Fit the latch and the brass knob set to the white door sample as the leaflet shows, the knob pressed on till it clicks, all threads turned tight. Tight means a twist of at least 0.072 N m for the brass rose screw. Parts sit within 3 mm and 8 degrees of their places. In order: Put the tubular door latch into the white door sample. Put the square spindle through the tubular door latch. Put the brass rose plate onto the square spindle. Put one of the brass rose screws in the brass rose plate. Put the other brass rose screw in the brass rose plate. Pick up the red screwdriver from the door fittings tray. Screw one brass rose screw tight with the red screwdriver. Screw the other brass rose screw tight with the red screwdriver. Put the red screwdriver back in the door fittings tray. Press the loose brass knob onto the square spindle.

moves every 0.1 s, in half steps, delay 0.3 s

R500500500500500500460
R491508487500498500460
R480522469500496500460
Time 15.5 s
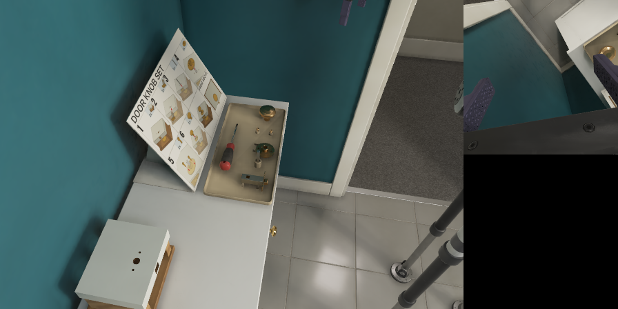C549 R584647504501600500441500419110e670613496

R465536448500492500500
R452548430500490500500
R446554421500488500460
R445556417500488500460e446504515
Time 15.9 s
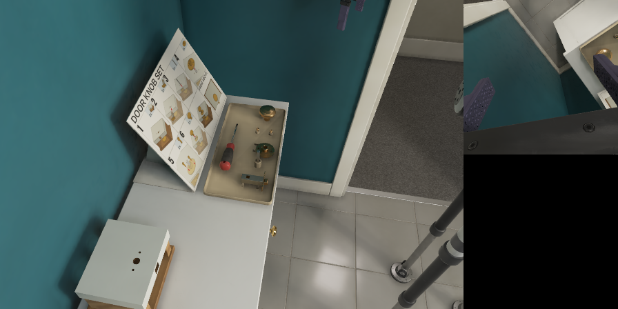C549 R581651498501600500443500418097e668614498

R445554417498488502472e439502512
R445554417498486502500
R445554417498486500500
R445556417500488500500
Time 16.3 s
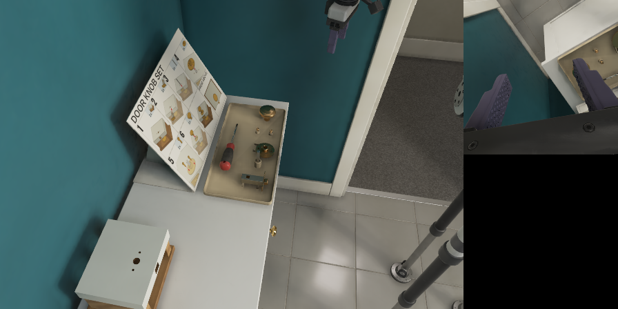C549 R571660484501600500449501414062e660615500

R445556417500488500500
R445554417500488502500e406542510
R445554417498488502500e401548505
R443556417498488500500e401536495
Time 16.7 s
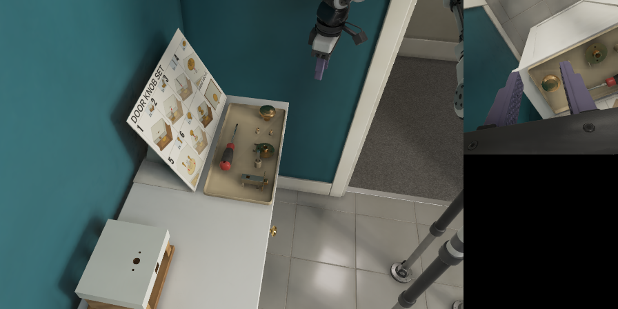C549 R560672467501600500457501410042e644616502

R445556419500488500500
R445554417500488502500
R445554417500486502500
R445554417498486502500
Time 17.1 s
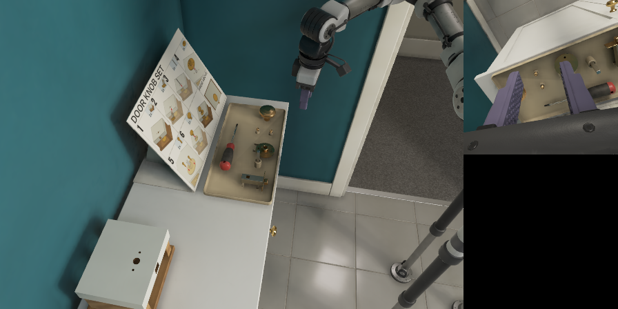C549 R548683450501600500465500406042e624623503

R445554419498488500500
R446552421500488500500
R452546430500490502500
R463538444498492502500
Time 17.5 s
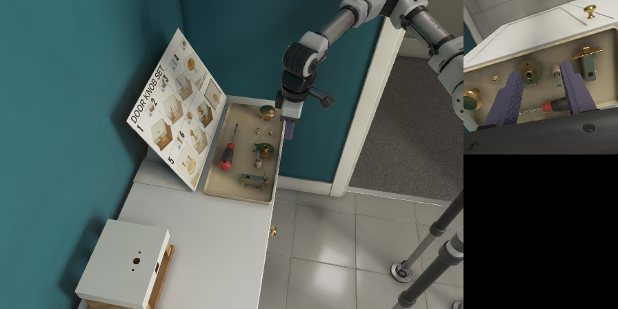C549 R537694433500600500474500403042e604627497

R477522466
R491510485500498500500
hold
hold
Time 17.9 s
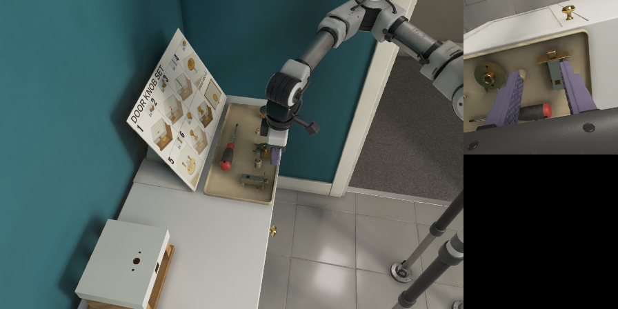C549 R528703420500600500481500402042e588633488

hold
hold
R496522499
R493544497
R491560496
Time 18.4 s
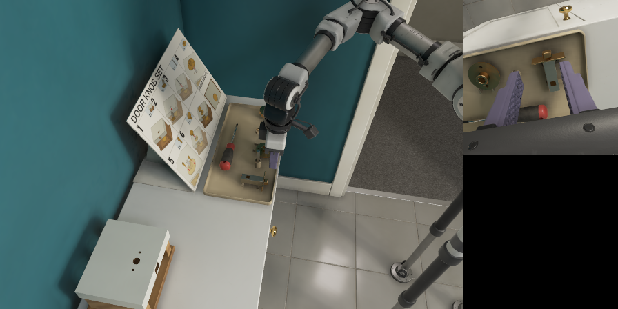C549 R528704419500600500481500402042e586633487

R491562498
R491562496
R491560496
R493552497
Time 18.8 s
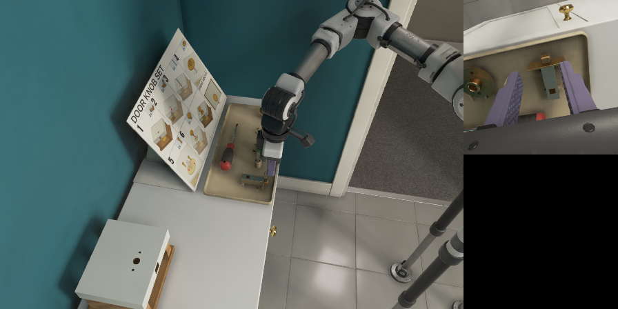C549 R526713418501600500481500402042e584637486

R498546498498502502500
R500540500
R500536500
R500520500
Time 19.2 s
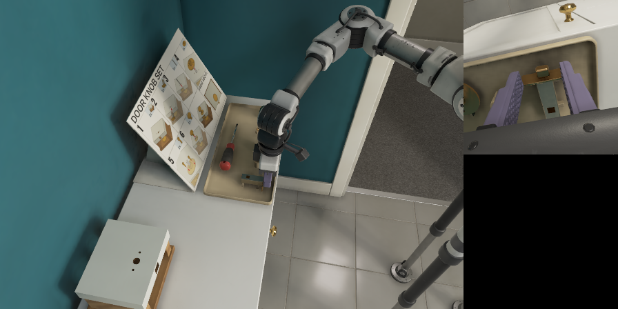C549 R525725418501600500481500402042e582644484

hold
R500500500
hold
R500500500500500500460
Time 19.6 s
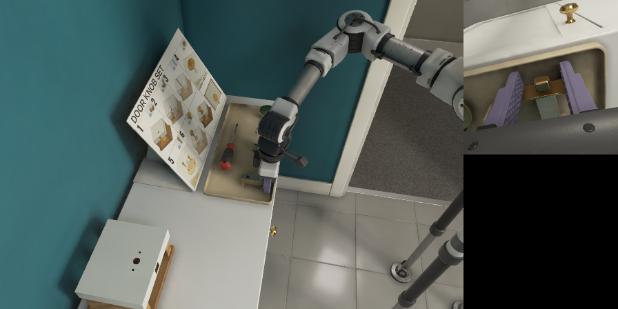C549 R525730418500600499480499402042e582647484

R500500500500500500460
R500500500500500500460
hold
R500500500500500500468
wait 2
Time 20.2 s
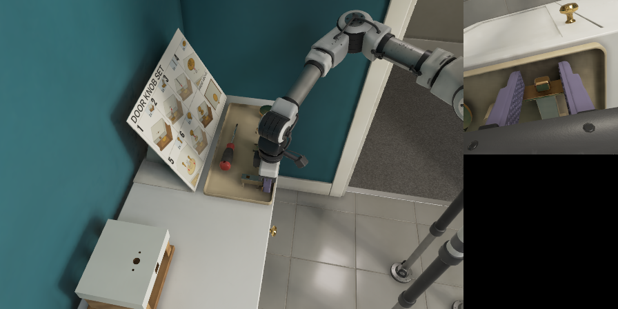C549 R525731418500600499480499402025e582647484

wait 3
R500472502
R501444506500502500500
R509418523500510500500
R518408541502520500500
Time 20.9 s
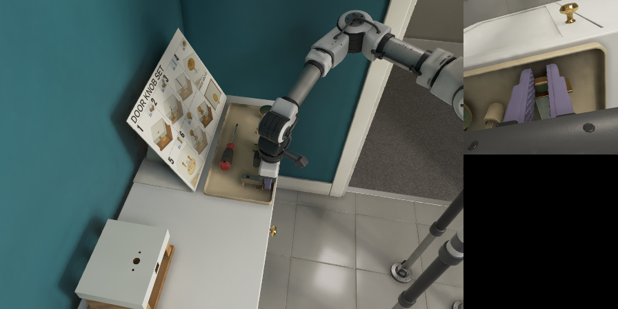C549 R525731418500600499480499402015e582647484

R523404557500526500500
R527408564500526498500
R528412570500526498500
R528414572500528498500
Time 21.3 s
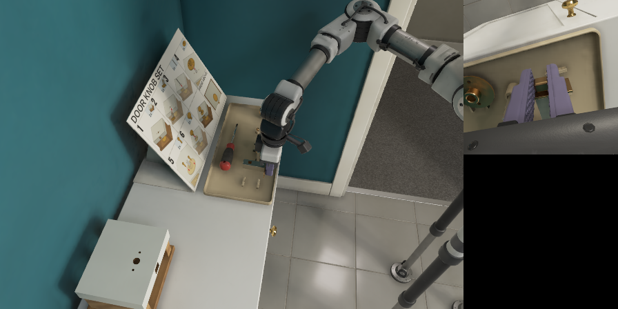C549 R526716422499600500474500404015e586639488

R528416572500528500500
R528418568500526500500
R523432557502522500500
R517450544502516498500
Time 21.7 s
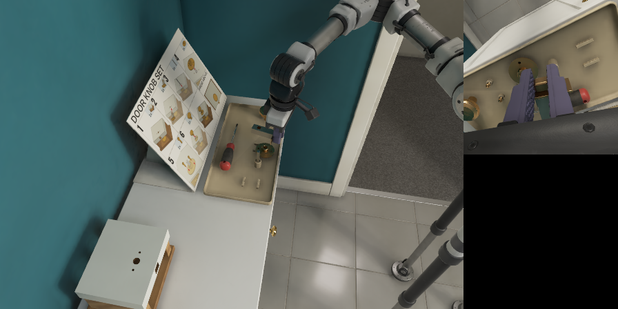C549 R532697436500600500456499410015e600629495

R509474525500510498500
R502490510
hold
hold
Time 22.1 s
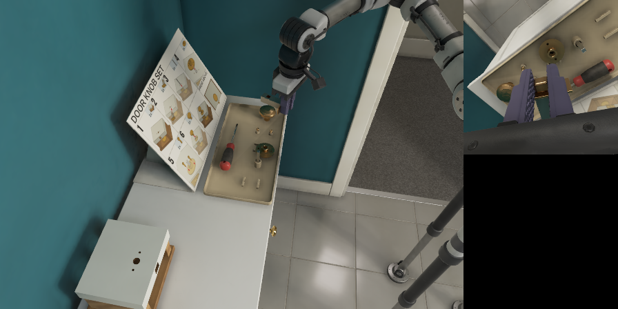C549 R537683448500600500442500419015e612622498

B500500501
B504504508
B510512520
B518521536
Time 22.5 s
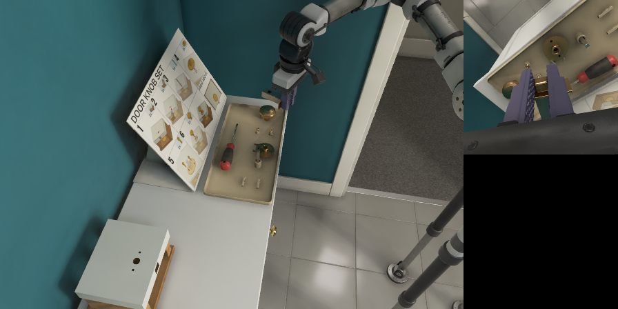C549 R537682449500600500441500420015e613621499

B524530549
B529536560
B532540567
B534542571
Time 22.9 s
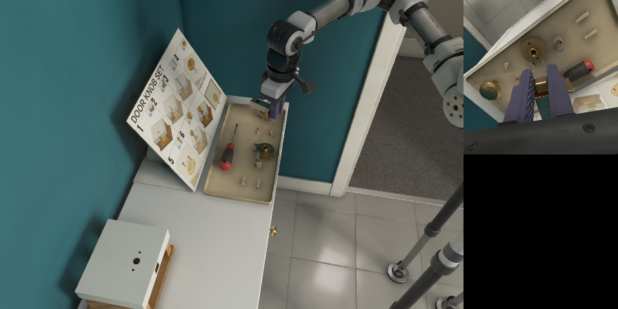C549 R526682436500600499446499416015e602621493

B534542570
B531540566
B527535558
R502498500500500502500 B522528548
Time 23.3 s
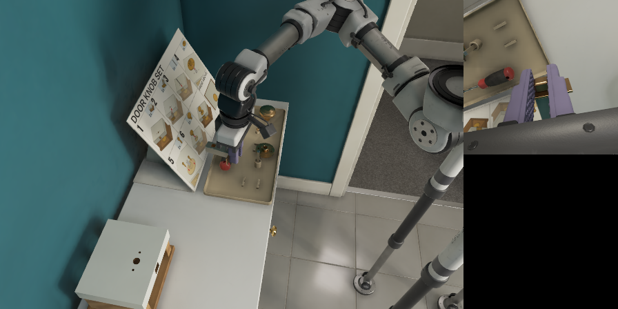C549 R498682397500600500463500407015e563621469

R502498502 B517519534
B510510519
hold
hold
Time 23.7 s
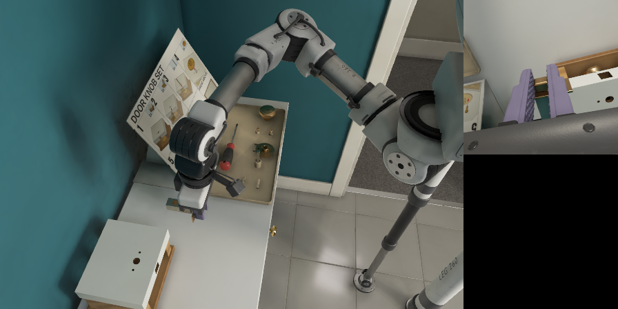C549 R482683361500600500478500402015e533621440

hold
hold
hold
hold
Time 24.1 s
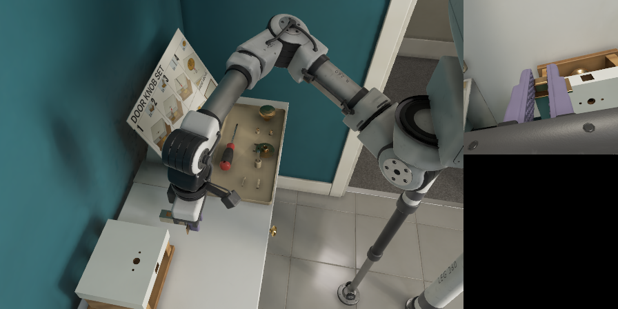C549 R481682357500600500480500402015e528621434

hold
R501520485
R501542471
R502564457
R502576449
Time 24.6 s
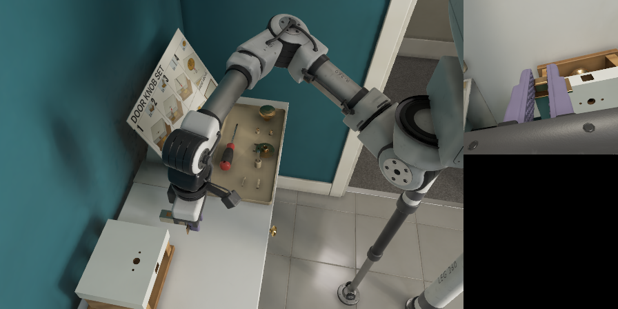C549 R480682357500600500480500402015e527622434

R503584442
R499584445
R493570454
R486552468
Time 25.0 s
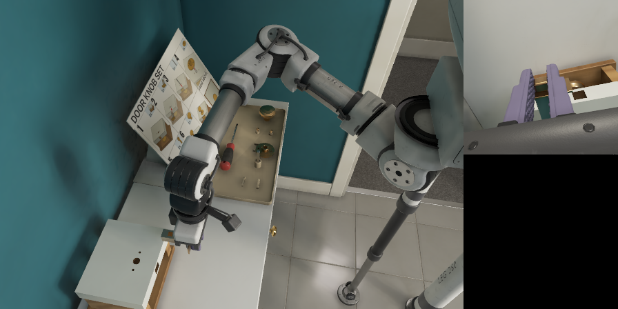C549 R481694349500600500480500402015e521626429

R479526486
R475510499
R474498505
R480498504
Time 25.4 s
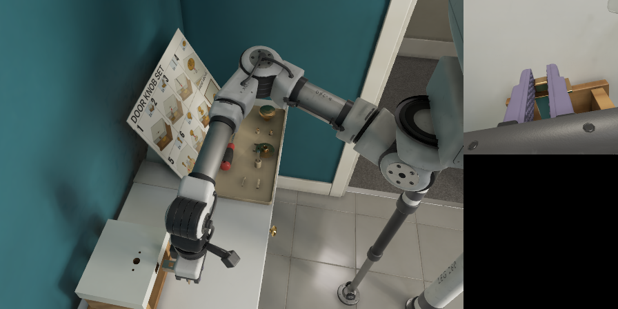C549 R479709340500600500480500402015e514633422

R488498502
hold
hold
hold
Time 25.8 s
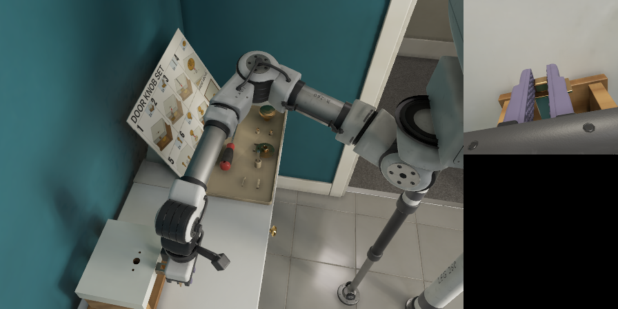C549 R475710340500600500480500402015e513635421

R484500503
R467500507
R457500508
R459498508
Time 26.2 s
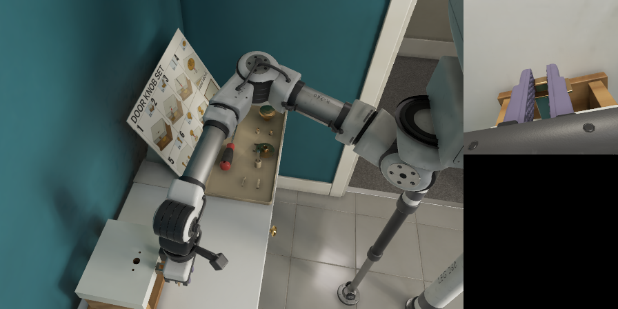C549 R474710340500600500480500402015e513635420

R461498508
R463500507
R470500504
R480500502
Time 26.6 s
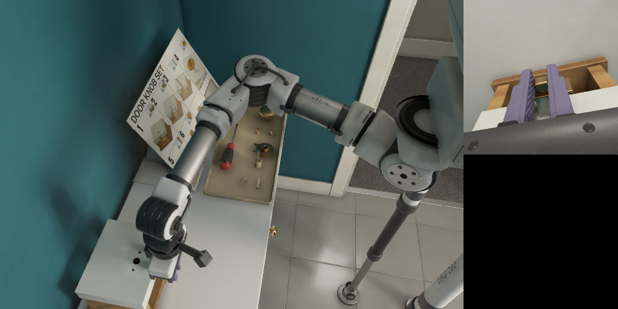C549 R466710342500600500480500402015e512636419

hold
hold
hold
R498500502500500500517
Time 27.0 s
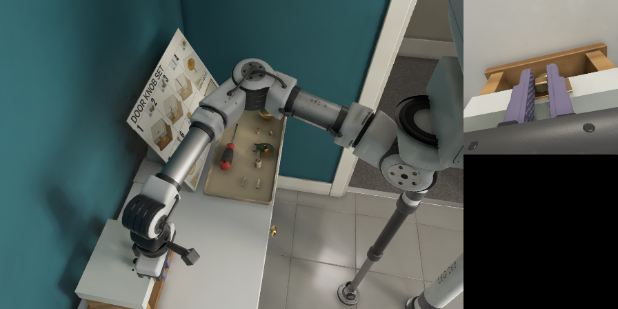C549 R460710343500600500480500402015e510637417

hold
hold
hold
hold
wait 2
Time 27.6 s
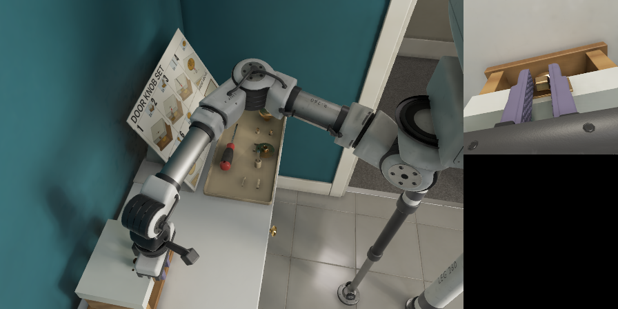C549 R460710343500600500480500402026e510637417

hold
R504474497
R510450500
R522444520500510500500
R535458544500522498500
R541478565500532498500
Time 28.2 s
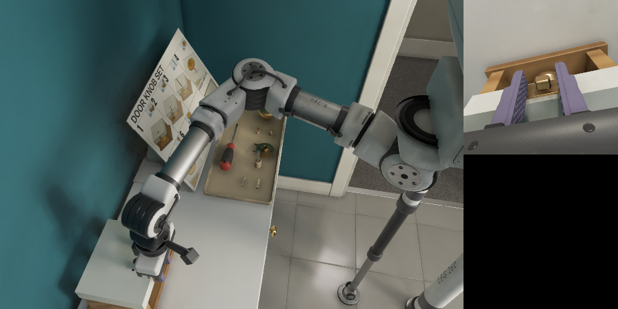C549 R460709343500600500480500402032e511636417

R545496575500536500500
R548508580500538500500
R550510580500538500500
R550508580500540498500
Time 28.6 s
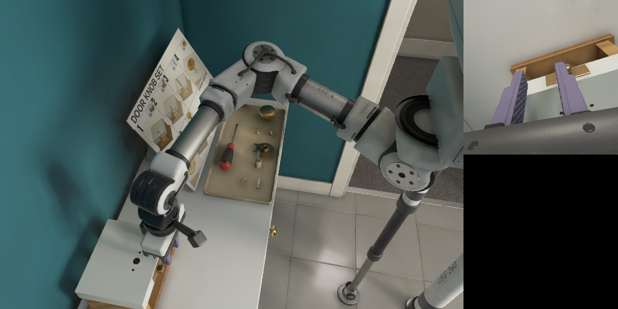C549 R466699350500600500468500405032e517630425

R550508580500540498500
R548508580500538498500
R548508580500538500500
R548508580500538500500
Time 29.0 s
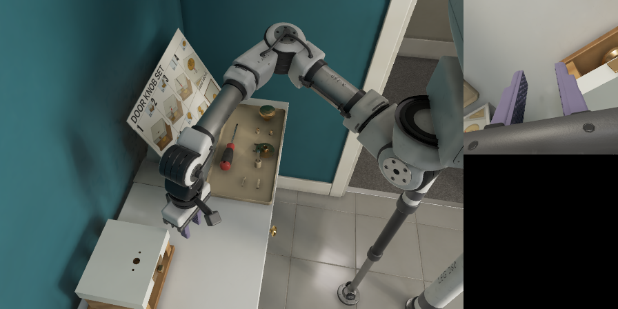C549 R477701367500600500443500418032e529628439

R550508580500540500500
R549508582502540498500
R549508582502538498500
R548508580500538498500
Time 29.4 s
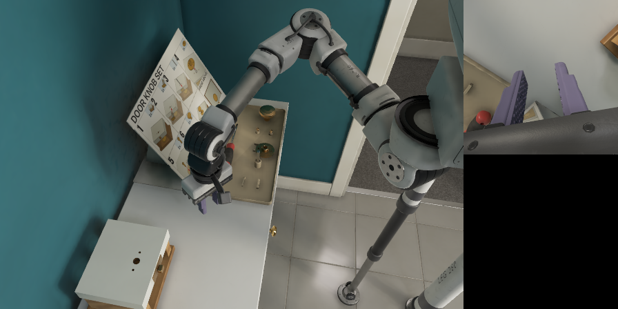C549 R487703383499600499423499436032e545626450

R550508580500540500500
R550508580500540500500
R548508580500538500500
R548508580500538500500
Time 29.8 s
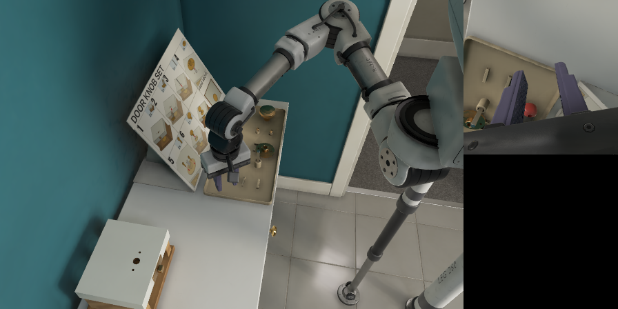C549 R497704400500600500408500460032e563624458

R548508580500538500500
R548508580500538498500
R546508577502538498500
R539506564502532500500
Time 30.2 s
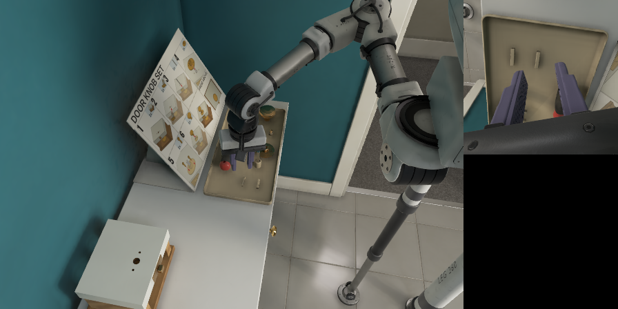C549 R508706418499600500400499490032e587624461

R530504547500522500500
R515502526500512500500
R506502509
hold
